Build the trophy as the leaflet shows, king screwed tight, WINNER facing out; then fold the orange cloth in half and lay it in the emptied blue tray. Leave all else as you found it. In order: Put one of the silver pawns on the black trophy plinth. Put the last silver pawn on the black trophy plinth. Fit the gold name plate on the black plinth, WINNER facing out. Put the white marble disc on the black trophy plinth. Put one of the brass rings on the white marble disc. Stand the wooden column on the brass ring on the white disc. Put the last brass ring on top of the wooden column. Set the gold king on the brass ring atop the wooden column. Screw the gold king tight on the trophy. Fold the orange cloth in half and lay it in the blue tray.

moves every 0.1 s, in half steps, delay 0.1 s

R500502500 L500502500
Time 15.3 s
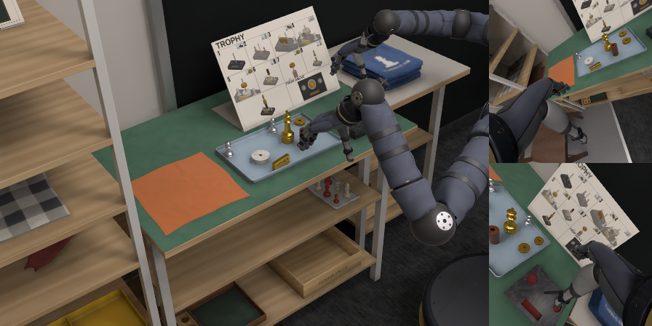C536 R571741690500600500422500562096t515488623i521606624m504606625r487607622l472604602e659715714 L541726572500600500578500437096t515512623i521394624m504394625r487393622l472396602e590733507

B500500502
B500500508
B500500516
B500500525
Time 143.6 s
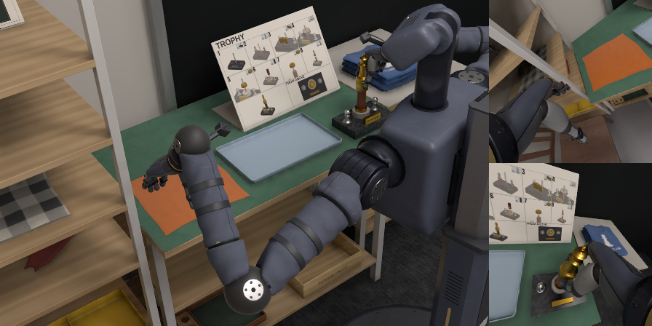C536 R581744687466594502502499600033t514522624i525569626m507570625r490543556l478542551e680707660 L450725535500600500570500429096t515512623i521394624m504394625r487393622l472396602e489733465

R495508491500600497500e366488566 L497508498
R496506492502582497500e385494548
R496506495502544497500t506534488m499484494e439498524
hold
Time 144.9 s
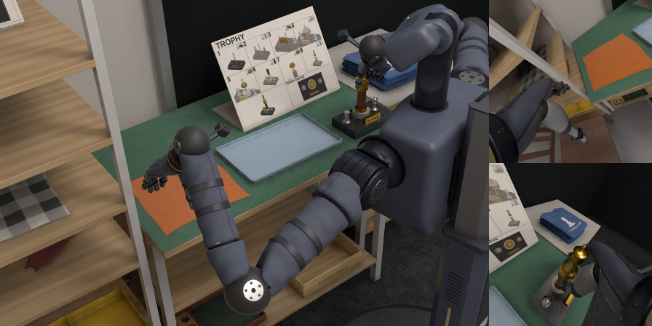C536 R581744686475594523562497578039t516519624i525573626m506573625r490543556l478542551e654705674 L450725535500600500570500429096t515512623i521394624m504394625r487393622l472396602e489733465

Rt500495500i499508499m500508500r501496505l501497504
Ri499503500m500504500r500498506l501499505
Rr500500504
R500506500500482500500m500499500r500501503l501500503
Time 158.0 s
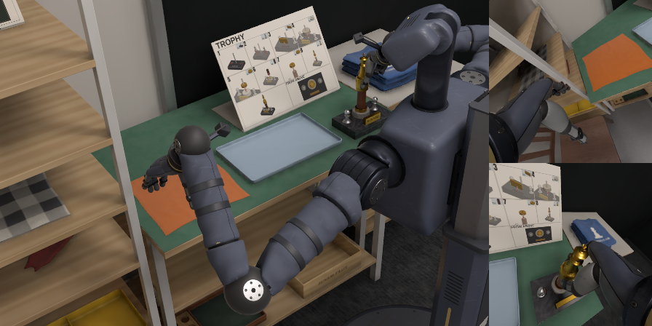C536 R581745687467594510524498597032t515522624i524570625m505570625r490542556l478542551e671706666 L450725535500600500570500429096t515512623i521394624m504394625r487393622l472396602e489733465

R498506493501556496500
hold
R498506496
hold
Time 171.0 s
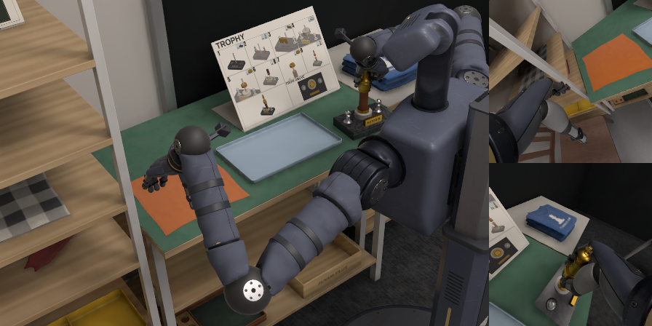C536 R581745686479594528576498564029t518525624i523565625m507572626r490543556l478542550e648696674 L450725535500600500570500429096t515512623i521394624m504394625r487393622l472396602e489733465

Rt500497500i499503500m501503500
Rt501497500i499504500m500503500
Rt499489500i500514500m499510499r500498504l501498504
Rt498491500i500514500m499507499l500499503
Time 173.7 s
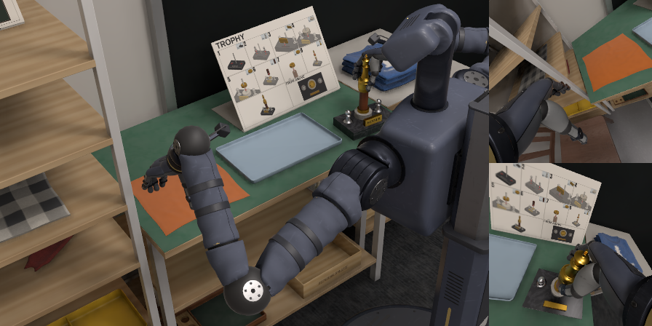C536 R581745687468594491467498594054t515512625i524581625m506582625r490540566l479539560e685707656 L450725535500600500570500429096t515512623i521394624m504394625r487393622l472396602e489733465

hold
Rt500499499i500495500m500495500
hold
Rt500499500i500495501m500495500
Ri500496500m500495500
Ri500495500m500495500
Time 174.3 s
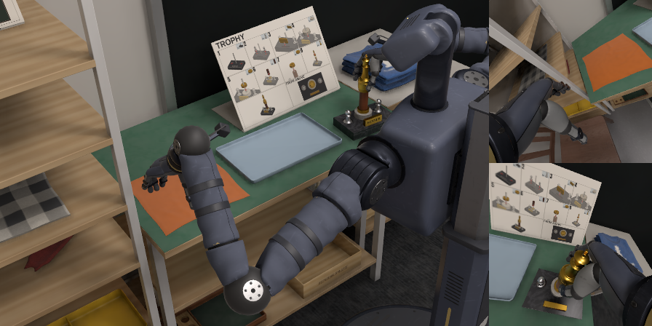C536 R581745687468594491467498594051t515511624i524576626m506576625r490540566l479539560e685707656 L450725535500600500570500429096t515512623i521394624m504394625r487393622l472396602e489733465

Ri500494500m500495500
Rm500495500
Ri500495500m500495500
Ri500494500m500495500
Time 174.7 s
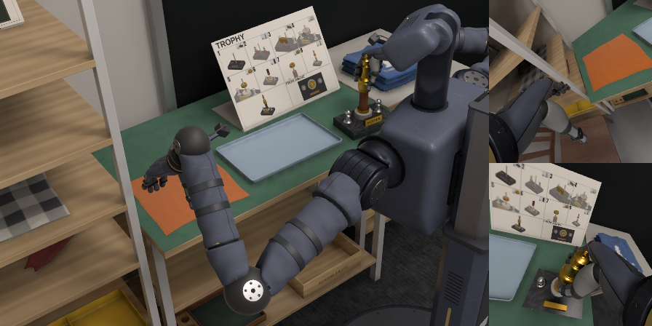C536 R581745687468594491467498594044t515511625i524570626m506570625r490540566l479539560e685707656 L450725535500600500570500429096t515512623i521394624m504394625r487393622l472396602e489733465

Ri500494500m500495500
Ri500495500m500495500
Ri500494500m500495500
Ri500494500m501500500
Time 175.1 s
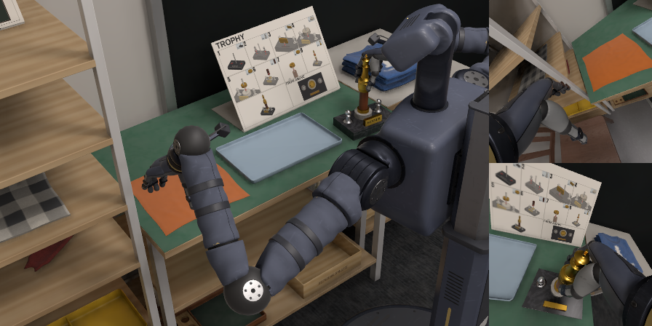C536 R581745687468594491467498594038t515511625i524563626m506565626r490540566l479539560e685707656 L450725535500600500570500429096t515512623i521394624m504394625r487393622l472396602e489733465

Ri500494500
Rt501511499i499497498m500496498l500500499
Rt502525496i498491496m499489496r500500498l500500498
R498506499t502526496i498490496m499489496r500500497l501500497
Rt502526495i498489496m499488495
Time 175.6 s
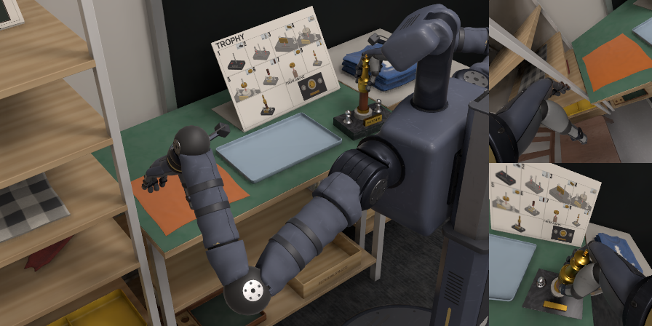C536 R581745687468594491466498594034t515513624i524561625m506564625r490540565l479539559e685707656 L450726535500600500570500429096t515512623i521394624m504394625r487393622l472396602e489733465

Rt503527495i497488496m500487495r500500497l501500497
Rt503528494i497487495r500500497
Rt503529494l500500497
Rt503532492i498485494m499485493r500500497
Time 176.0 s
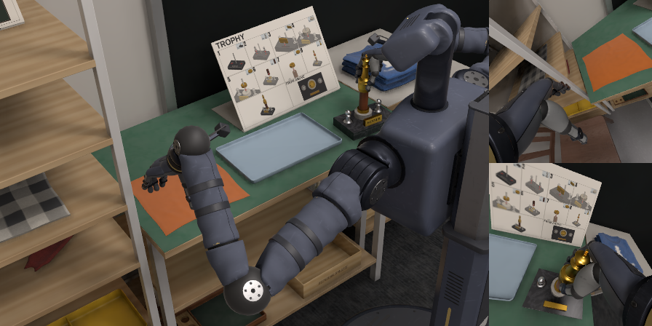C536 R581745687468594491466498594033t514514624i524560625m507563625r491540561l479539555e685707656 L450725535500600500570500429096t515512623i521394624m504394625r487393622l472396602e489733465

Rt504536491i497484494m498484493l500500498
R499504502t504537490i497483493m498483492r499501497l500501498
hold
R499504502500500500500
Rr500501499l500501499
hold
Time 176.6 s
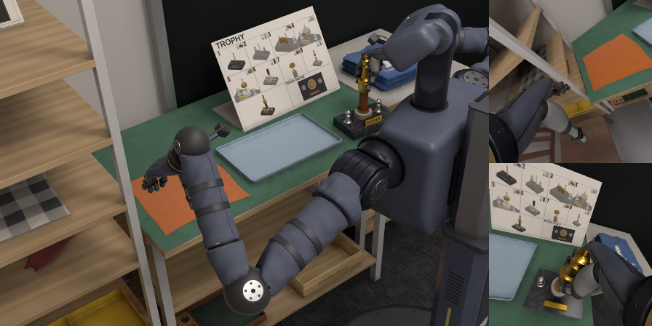C536 R581745687468594490466498594032t514514624i524560625m505563625r490541557l478541552e685707656 L450725535500600500570500429096t515512623i521394624m504394625r487393622l472396602e489733465

Rt503528494i497487495m500487495
R500504500t501510499i499496499m500495499
R501504496t500499500i500501500m500501500r500499501l500499501
R503504492t500498500i500502500m500502500
R505500491t500497499i500503499m500503499
R512476494t500496499i500503499m500503499
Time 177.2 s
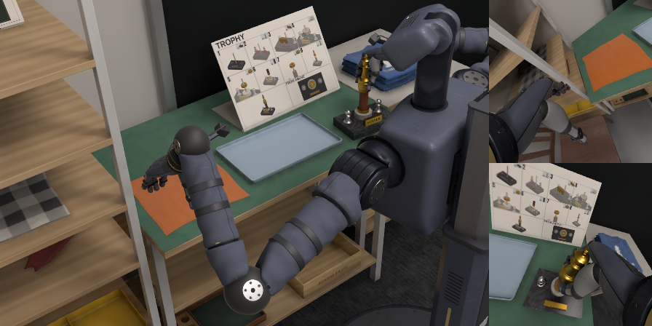C536 R581745686468594491466498594038t514512624i525564626m505567626r490540558l478540552e685708656 L450726535500600500570500429096t515512623i521394624m504394625r487393622l472396602e489733465

R520448500t501492500i501517499m500514499r500500502l500500503
R526426505t501487500i499525499m501523499r500501505
R529416508t501490500i498524499m501521500
R530414510t500497500i498512500m501511500r500499503l501500502
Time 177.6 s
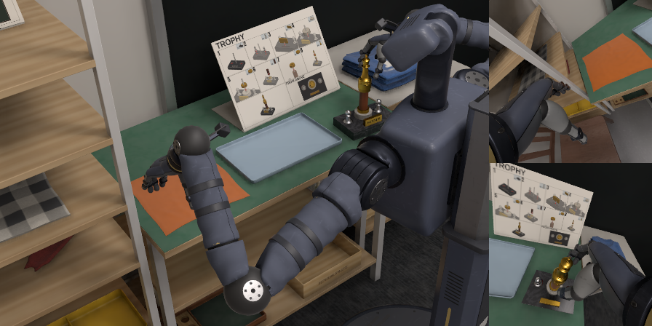C536 R586731687468594491466498594068t515502624i525585625m506584625r490540561l478540555e687708654 L450725535500600500570500429096t515512623i521394624m504394625r487393622l472396602e489733465

R527414508t500503500i499502500r500499503
R511414496498498499500r500500502l500500502
R490420480499496502500r500500502l500500502
R458450460499492502500
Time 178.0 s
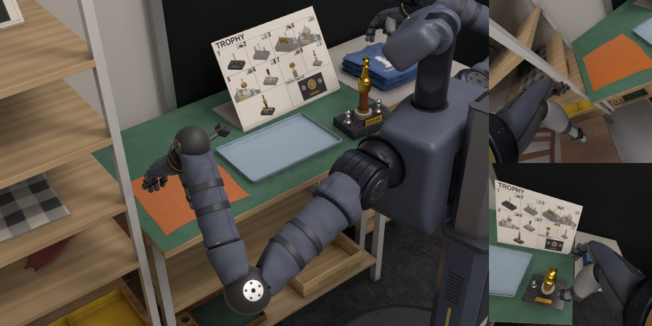C536 R590711687468594490466498594073t515503624i523591625m506591625r490540565l478540557e686706655 L450725535500600500570500429096t515512623i521394624m504394625r487393622l472396602e489733465

R430482443497492500500r500500501l500500502e456458531
R416500435497492500500e450452532
R415504434498492503500 L499508504
R415508434498490503500 L503514525500506500500
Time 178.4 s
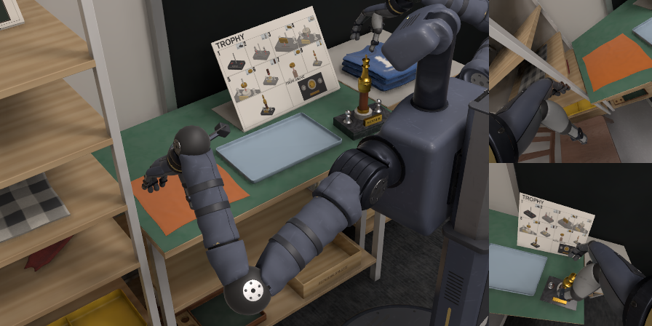C536 R576706675468594487460499592073t515503624i523591625m506591625r490540566l478540559e677697662 L450726535500600500570500429096t515512623i521394624m504394625r487393622l472396602e489733465

R413510436498490503500 L508518549500510500500
R413510436498492503500 L509522563500512500500e489452494
R418508436498492503500 L510524569500514500500e489436491
R429506445498492503500 L508524559503512500500e493426489
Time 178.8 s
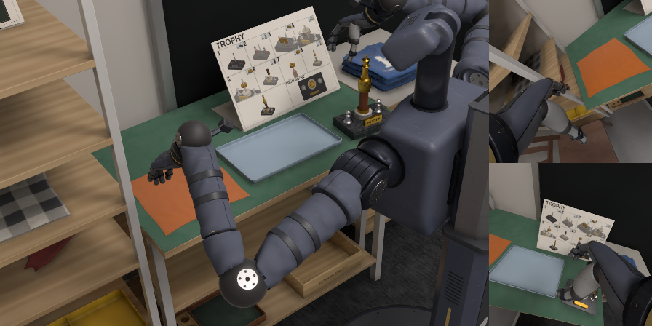C536 R557707661467593483454500589073t515503624i523591625m506591625r490540566l478540559e661688668 L452728546500600499565499424096t515512623i521394624m504394625r487393622l472396602e488727464

R441506455498494503500 L502520547503510500500e502396481
R449508461498496503500 L498518542503508500500e516346479
R445508457499494502500 L493518545502506501500
R432512450499492502500e426470501 L486524555502504501500
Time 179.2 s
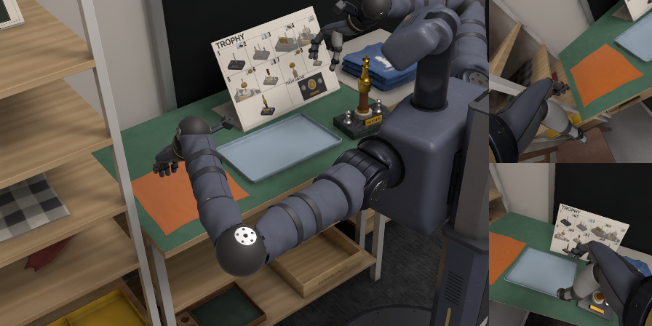C536 R545707651466592480451500587073t515503624i523591625m506591625r490540566l478540559e647681671 L452732556500600499559499419096t515512623i521394624m504394625r487393622l472396602e488701460

R419516448498492503500e414472497 L475530564503506500500
R410524446498494503500e408478495 L464532563
R408532449499496502500e402486493 L458532561503502500500
R409540455500496503500e402494490 L455530559
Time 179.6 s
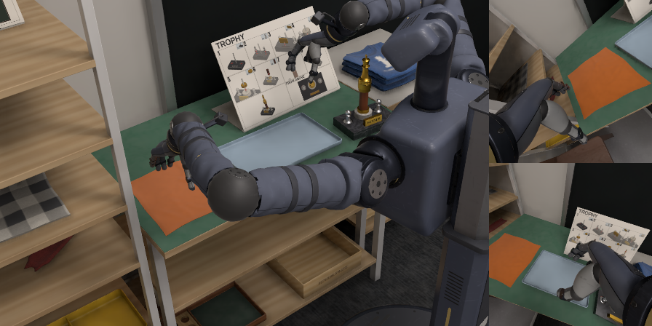C536 R527710639466591477446501584073t515503624i523591625m506591625r490540566l478540559e629676671 L447736569500600499556499417096t515512623i521394624m504394625r487393622l472396602e486678471

R411548464500496503500e406506488 L452530556
R412558470499498502500e411514484 L453532555
R413564476e415520482 L451534553
R412568480 L448534551
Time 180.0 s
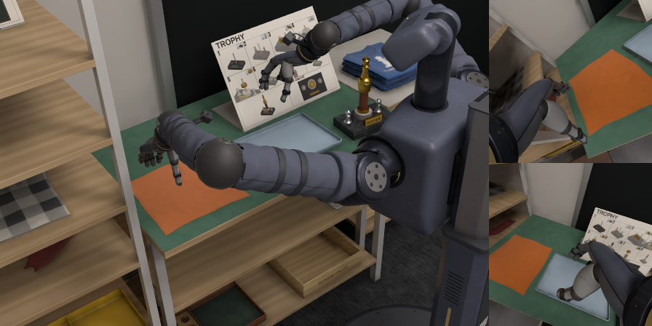C536 R508720632466591476444501583073t515503624i523591625m506591625r490540566l478540559e608676668 L437742581500600499556499417096t515512623i521394624m504394625r487393622l472396602e480672488

R415568482 L448534548
R415570482 L446536544
R414570484 L445536538
R414570484e425538463 L451536530
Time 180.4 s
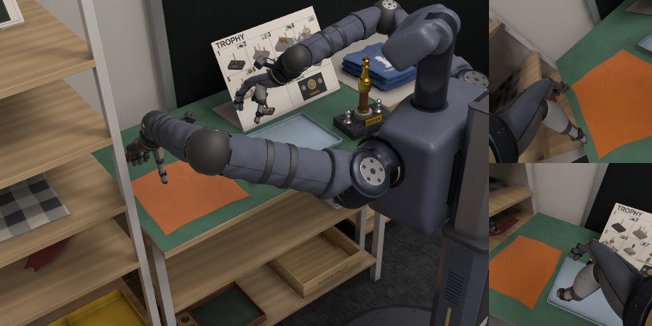C536 R489733628466591476444501583073t515503624i523591625m506591625r490540566l478540559e590683663 L426748591500600500556499417096t515512623i521394624m504394625r487393622l472396602e475675502

R414570484e429538458 L466528521
R417568484e430544453 L484516511
R421566484e438544452
R429560488e447546454
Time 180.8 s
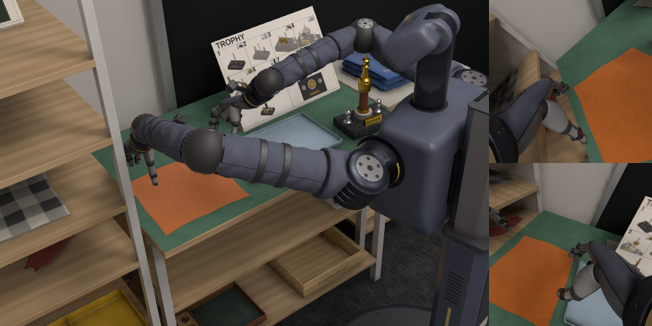C536 R471747624466591476444501583073t515503624i523591625m506591625r490540566l478540559e574692654 L420752595500600500556500417096t515512623i521394624m504394625r487393622l472396602e472680509

R446546491e461546465
R474526498
hold
hold
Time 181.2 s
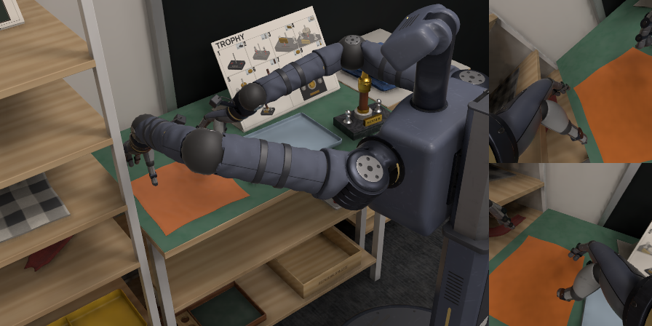C536 R462754622466591476444501583073t515503624i523591625m506591625r490540566l478540559e565700646 L420752595500600500556500417096t515512623i521394624m504394625r487393622l472396602e472679509

hold
hold
R497506500
L497510500
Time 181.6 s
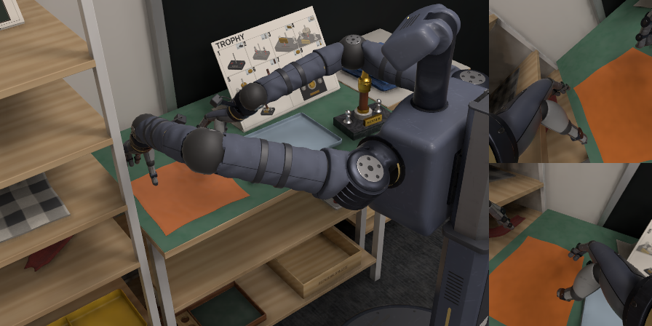C536 R462753623465591476444500583073t515503624i523591625m506591625r490540566l478540559e566700647 L420752595500600500556500417096t515512623i521394624m504394625r487393622l472396602e472679509

R499508502 L496512499
R499508502
hold
hold
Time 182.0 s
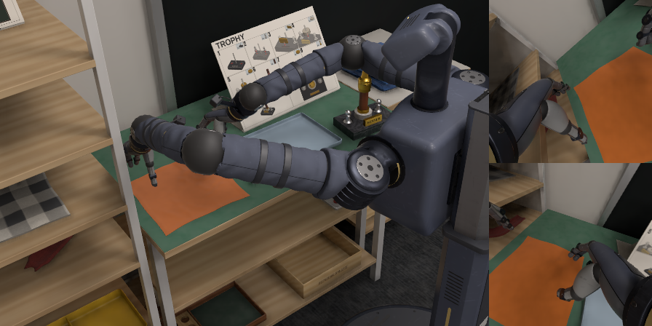C536 R462754623465591477444500583073t515503624i523591625m506591625r490540566l478540559e566700647 L420753594500600500556500417096t515512623i521394624m504394625r487393622l472396602e472680509

hold
Li499500500m500508500r500502501
Li497500500m500530494r500525500l501510505
Li495500500m501553474r501555484l504540505
Li495500500m502552453r502560458l507562484
Lm502531457r502539446l506553457
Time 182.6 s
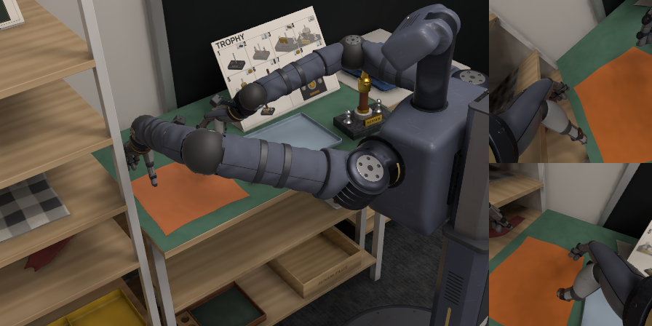C536 R462754623465591477444500583073t515503624i523591625m506591625r490540566l478540559e566700647 L420753594500600500556500417087t515512623i518394624m504426618r488421621l473409608e472680509

Ll503525456
Ll500503472
Lm500500498r501500496l500500493
Lm500500499l501500498
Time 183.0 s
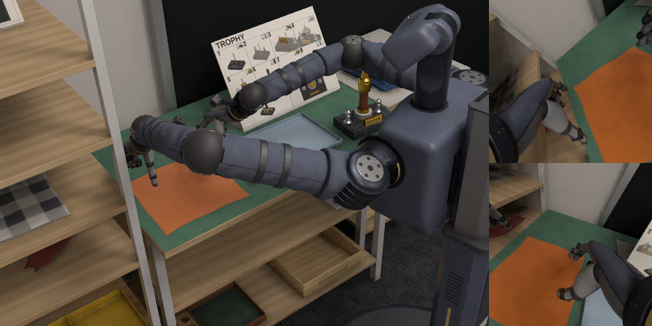C536 R462754623465591477444500583073t515503624i523591625m506591625r490540566l478540559e566700647 L420753594500600500556500417072t515512623i515395624m506456576r490460568l478461564e472680509

Rm500499500 Lr500500499l501500498
Rt500497501i499503501m499490498 Ll501500498
Rt500492500i496509500m499469486
Rt500488499i493512499m499459467 Ll500499499
Rt500488498i493511498m500465456 Ll500499499
